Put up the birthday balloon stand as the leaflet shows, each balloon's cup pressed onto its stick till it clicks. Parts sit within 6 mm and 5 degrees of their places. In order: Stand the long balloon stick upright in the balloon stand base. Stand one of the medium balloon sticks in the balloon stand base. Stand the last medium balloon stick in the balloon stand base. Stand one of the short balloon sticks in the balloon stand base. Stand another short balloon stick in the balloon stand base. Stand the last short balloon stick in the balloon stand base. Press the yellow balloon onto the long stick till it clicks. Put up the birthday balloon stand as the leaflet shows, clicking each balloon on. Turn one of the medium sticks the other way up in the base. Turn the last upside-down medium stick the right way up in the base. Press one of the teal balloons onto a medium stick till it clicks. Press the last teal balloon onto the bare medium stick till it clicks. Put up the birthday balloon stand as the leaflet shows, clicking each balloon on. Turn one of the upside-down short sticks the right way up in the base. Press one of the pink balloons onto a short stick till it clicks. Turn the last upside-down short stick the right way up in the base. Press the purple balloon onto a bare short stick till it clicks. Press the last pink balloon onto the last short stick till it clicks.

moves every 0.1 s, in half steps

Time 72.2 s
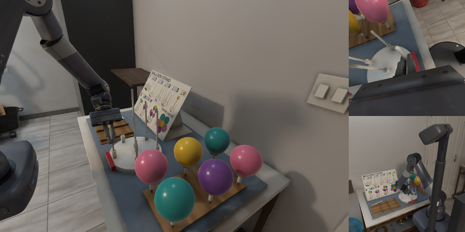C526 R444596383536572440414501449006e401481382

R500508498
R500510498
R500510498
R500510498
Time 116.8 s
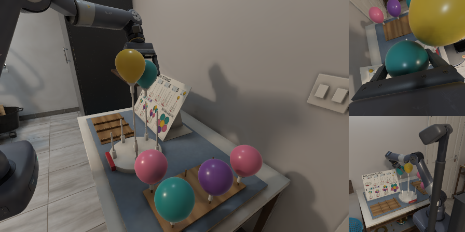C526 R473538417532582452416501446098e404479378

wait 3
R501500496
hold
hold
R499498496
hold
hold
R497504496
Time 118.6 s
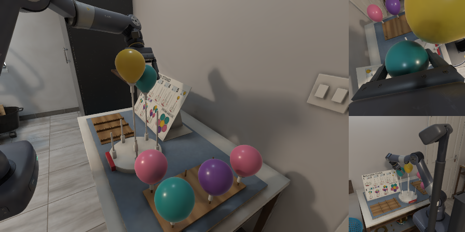C526 R473543416532582453416502446098e403479377

R501504494
R501504494
R501504494
R501504494
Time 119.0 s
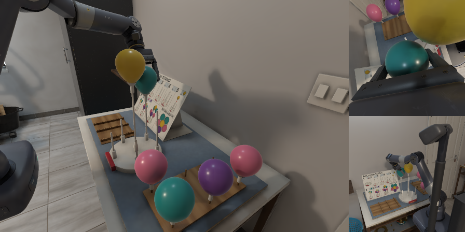C526 R473544416532582453416502446098e404479377

R499506496
R498508500
R498510500
R500510498
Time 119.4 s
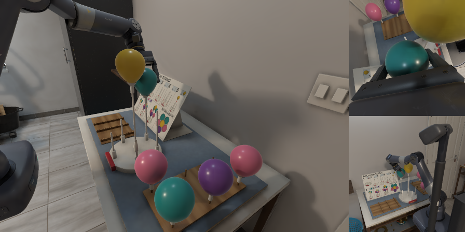C526 R473546416532582453416502446098e404479377

R499510496
R499510496
R500498498
R500498498
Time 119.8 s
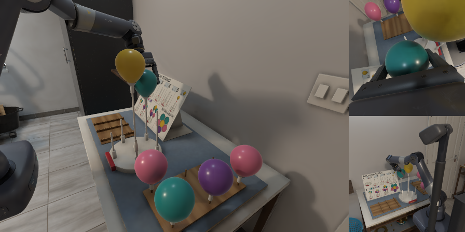C526 R473547416533582453416503446098e404479378

hold
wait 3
R499496496
R499494496
R500496498
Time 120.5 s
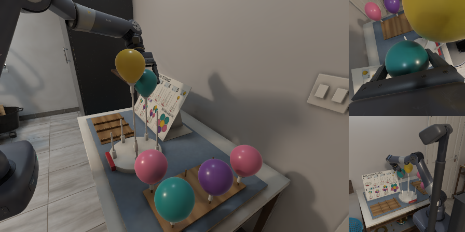C526 R473547416532582453416502446098e404479377

R500500498
R498504498
R497504496
R499506496
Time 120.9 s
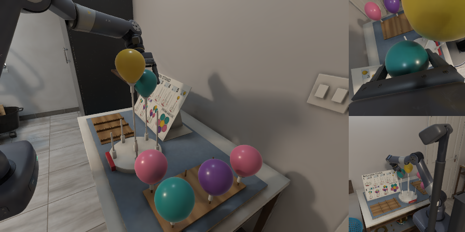C526 R473547416533582453416502446098e404479378

R500510498
R500510498
hold
hold
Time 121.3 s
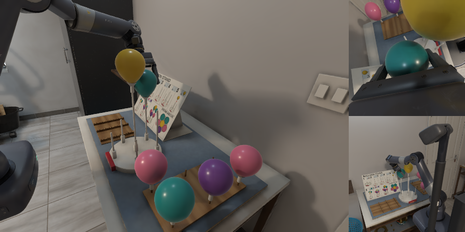C526 R473547416533582453416503446098e404479378

R501514496503500504500
R502518498505500503500
R502520498500500500500
R501520496493500497500
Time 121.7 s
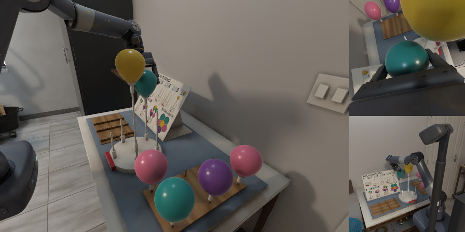C526 R473547416533582453416503446098e404479378

R502520498496500499500
R502522498501500504500
hold
R501522496503500504500
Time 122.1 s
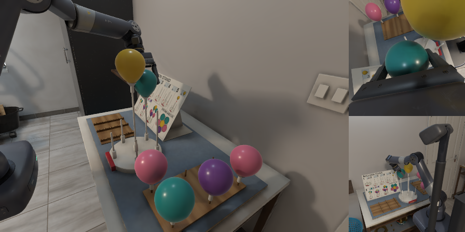C526 R473547416533582453416503446098e404479378

hold
hold
R501494496500500502500
R502470498500500500500
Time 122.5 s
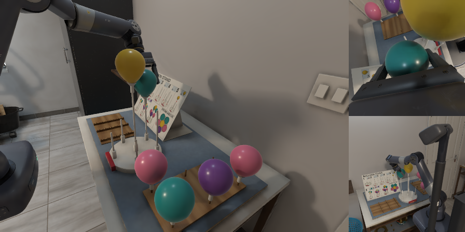C526 R473547416533582453416503446098e404479378

R505458505502498500500
R509468515504494501500
R519492527509488502500
R531514535511482506500
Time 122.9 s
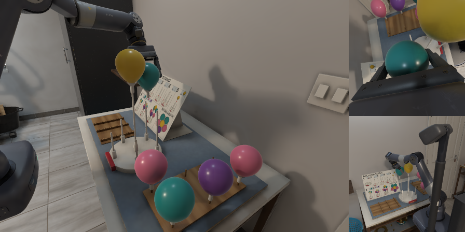C526 R476542421534585459419504441098e404479378

R543526533512472508500
R553528522512462510500
R565520498511452514500
R574512474509444517500
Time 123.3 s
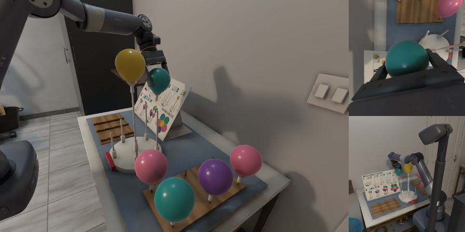C526 R489547424536590476441502419098e409482377

R580508458507438515500
R579510454508436511500
R581516454510436508500
R579520454509434504500
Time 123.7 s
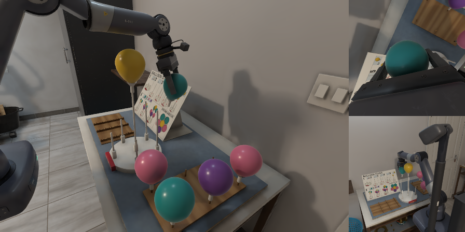C526 R506550414535594499484505401098e417481368

R577526453509434502500
R572532452508434500500
R570538452507434497500
R568542452507434493500
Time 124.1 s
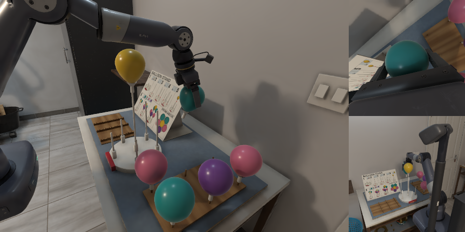C526 R523558404531593521532510406098e427485359

R568548450508436488500
R566552453508436486500
R562552454509436484500
R557554457509438482500
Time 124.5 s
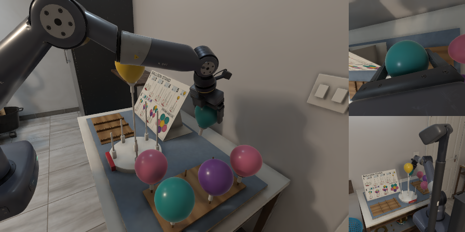C526 R537569394525588539573510432098e440496352

R549550460511446482500
R539544468509456482500
R530542478507464484500
R522542488506474489500
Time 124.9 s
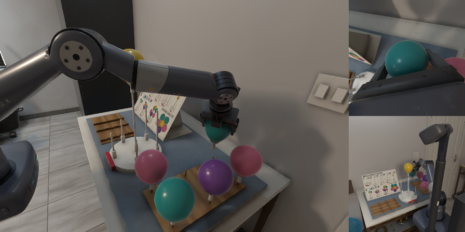C526 R545579388521583552591503458098e450511345

R512534498505486493500
R505526505
R501512506
hold
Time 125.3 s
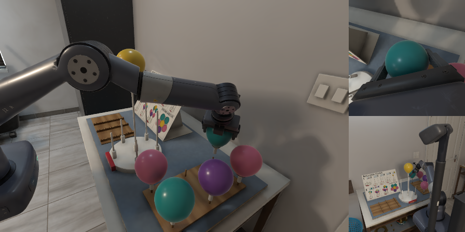C526 R547584389521582554592502462098e453516345

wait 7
R496498501
hold
hold
hold
R498500498
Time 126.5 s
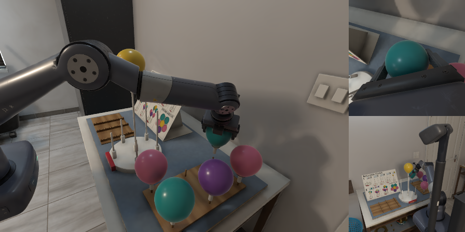C526 R547584389521582554592502461098e453516345

R498506498
R497508496
R497510496502500500500
R497508496502500498500
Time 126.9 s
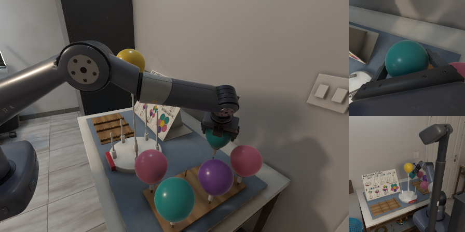C526 R546586389521581554592502462098e453516345

R497510496502500498500
R495508497
R498510498
R498508498
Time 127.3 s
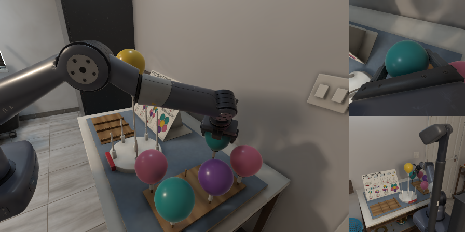C526 R546588388522581555592501462098e453516344

R498508498
R498506500
R498508500
R498508500
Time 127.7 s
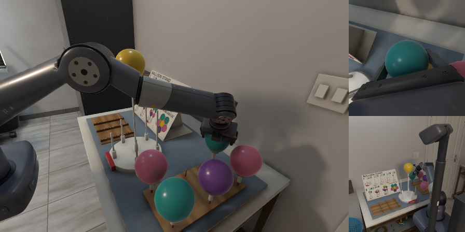C526 R546590388522581555592501462098e454517344

R498510498
R498510498
R498510498
R498510498
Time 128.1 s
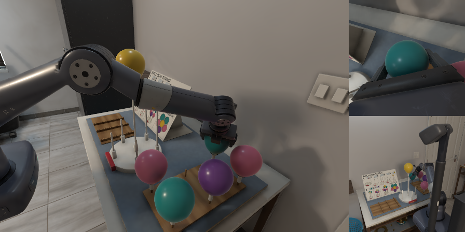C526 R546592388522581555592501462098e454518344

R498498500
hold
hold
R498498498
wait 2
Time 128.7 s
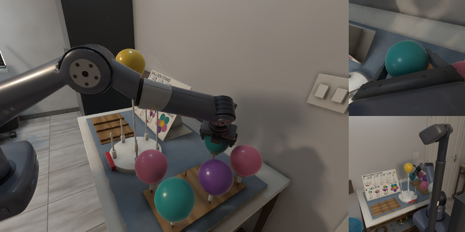C526 R546592388522581555592501462098e454518345

R500498498500500500512
hold
hold
hold
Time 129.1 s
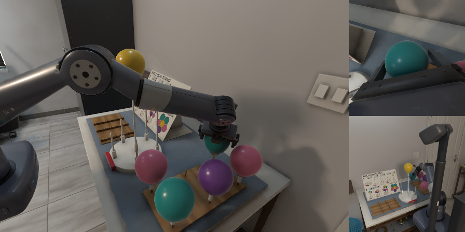C526 R546592388522581555592501462110e454518344

R495494497
R491478487
R489460474
R485442462
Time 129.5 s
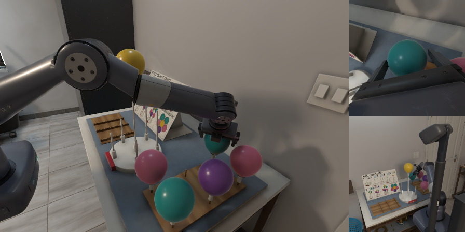C526 R545588385522581555592501462110e452514343

R478432461498504502500
R472430481495514507500
R467432506490524510460
R458430536485540515460
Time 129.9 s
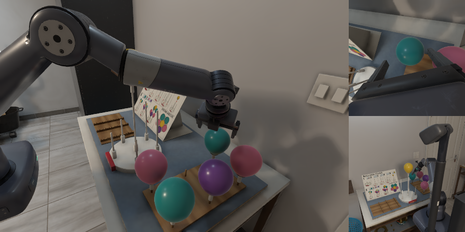C526 R541576381523583551589503455110e445501342

R450430560481552518460
R443434574481558516460
R439438577480562514460
R433444576481564510460
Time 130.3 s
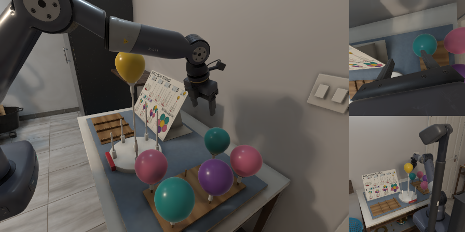C526 R528560396529592526560504420070e433488354

R429448575483566505460
R420460570484566499465
R411476566485566495500
R402504553486564488500
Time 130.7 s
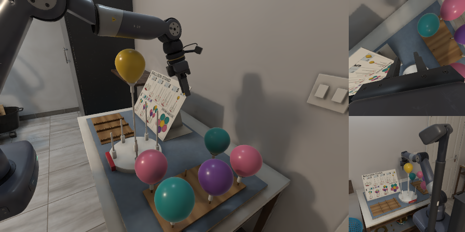C526 R511552412535594499516493402034e421483366

R399528538485562485500
R399554525486556480500
R405570512490550478500
R407578505494544477500
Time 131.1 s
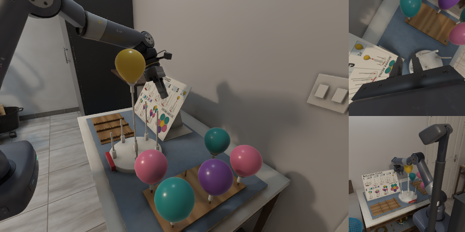C526 R490562419542587474473484405026e411482376

R411578505496540476500
R414576510499538474500
R423570515501534473500
R415596514500530480500
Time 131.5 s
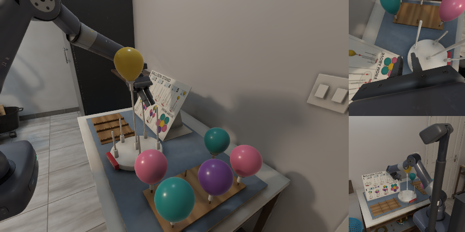C526 R475572422548579461449490415025e405484384

R506496499502500498500 B500500500
R515462503
hold
hold
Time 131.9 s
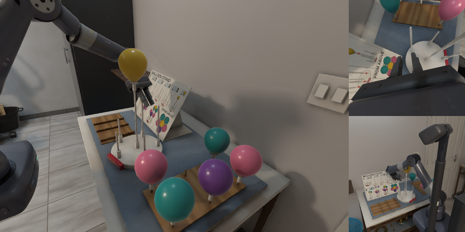C526 R476572422549578462449490415026e405484383

hold
R500498498500500500497
hold
hold
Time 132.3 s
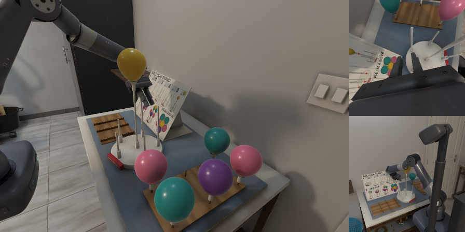C526 R476572422549578462449490415026e405484384

hold
hold
hold
hold
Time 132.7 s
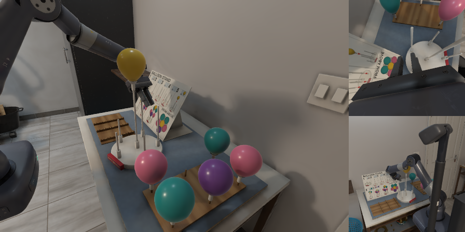C526 R476572422549578462449490415023e405484384

R499494496502500498503
R499478494499500496500
R497458493499498494500
R487446496499496492500
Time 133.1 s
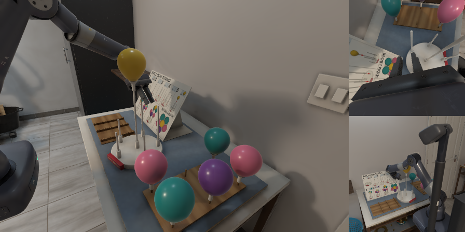C526 R476567421551577462449491414026e404482382

R474444503498494490500
R458458516500494490500
R446478525502496491500
R442510525503494493500
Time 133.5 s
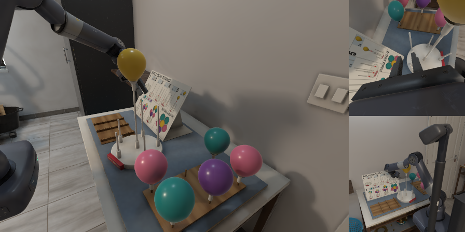C526 R467559425558573464452495412026e396477380

R443542523503494493500
R456574516501494496500
R469596510501494496500
R478600504504494497500
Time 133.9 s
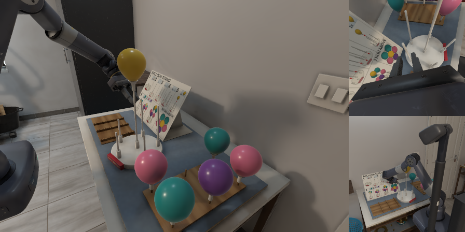C526 R458573429563571468456498410026e393480386

R484588503504494497500
R494570499504494497500
R503554493
R510536490
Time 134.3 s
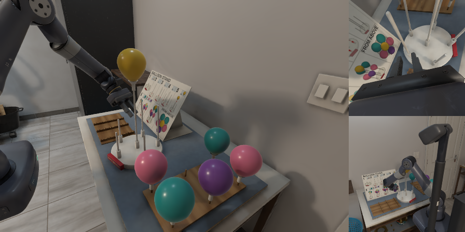C526 R456589429565570471459500409026e395487392

R513522491
R509512494
hold
hold
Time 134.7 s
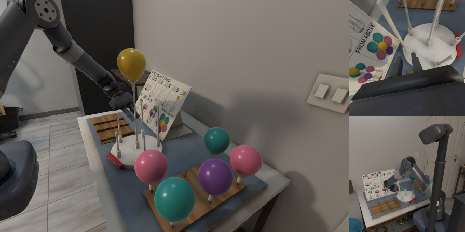C526 R458593429565570471459500409026e397488393

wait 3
R499498496
R501498496
R501498496
hold
hold
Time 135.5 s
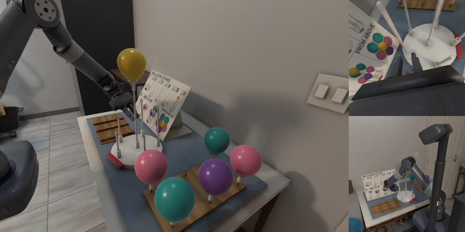C526 R458593428565570471459500409026e397488393

R511512492500498500496
R524526487
R533536483502500502500
R533538483502500502500
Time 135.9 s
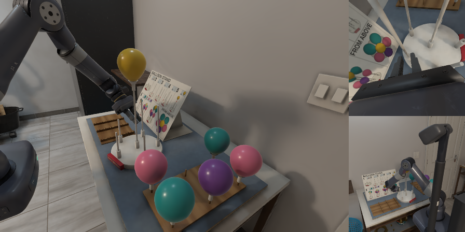C526 R462597427565571472460501408022e400491394

R528530485
R520520488
R511510494
hold
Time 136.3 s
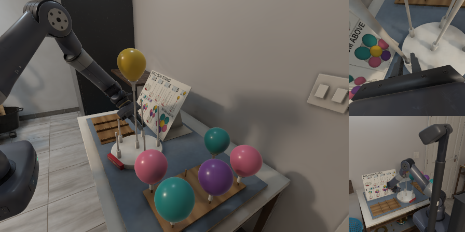C526 R467603425565571472460501408022e404494395

hold
R497498496500500500478
hold
R500498498
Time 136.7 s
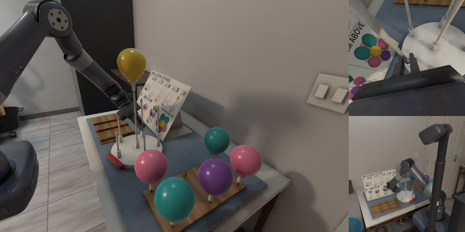C526 R467603425565571472460501408013e404494395

hold
hold
hold
hold
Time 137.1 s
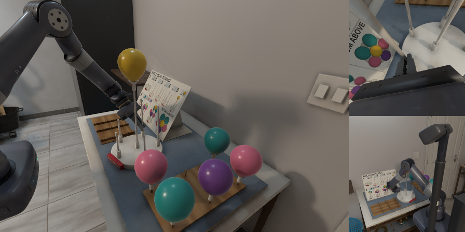C526 R467603425565571472460501408006e404494395

hold
hold
hold
R499480496
R499460496
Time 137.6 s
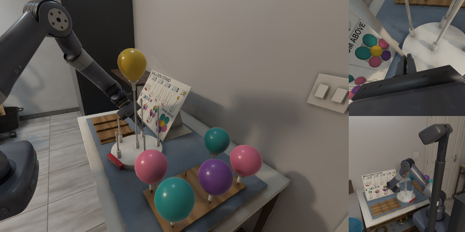C526 R467601425565571472460501408004e404493395

R498446498
R494444499500498500500
R488456502493490505500
R481474506484482513500
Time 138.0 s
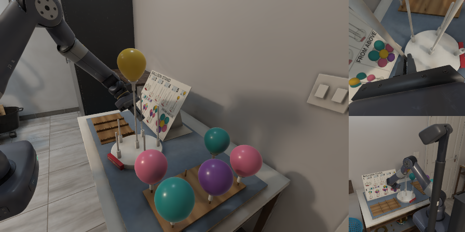C526 R466591425564572473463498407006e400487390

R480490510475474519500
R478500512470468522500
R474508513464462527500
R472510513463458529500
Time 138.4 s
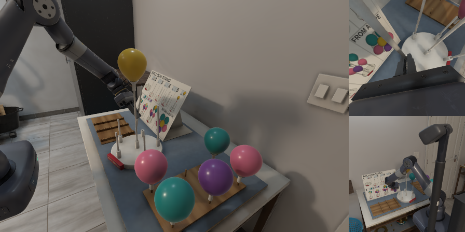C526 R461591428559575471488473404006e399487391

R472510512461456532500
R474512511461454532500
R474512511461454532500
R474512511461456532500
